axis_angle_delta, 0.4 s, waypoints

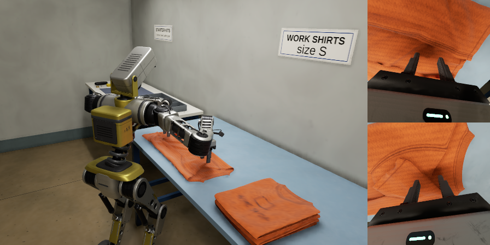R 174 -404 59, 0 -1 -100, -57 -82 1, 46. L 419 -37 44, 0 0 -100, 57 82 0, 46. Base. Camera -1035 -825 724, 85 39 -34, 42 -91 2

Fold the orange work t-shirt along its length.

right position: 10.5 9.5 2.0; rotation: 1.00 -0.07 0.00 0.1
left position: -0.1 3.3 1.0; rotation: -0.89 0.46 -0.02 1.1
base: 0.0 0.0 0.0
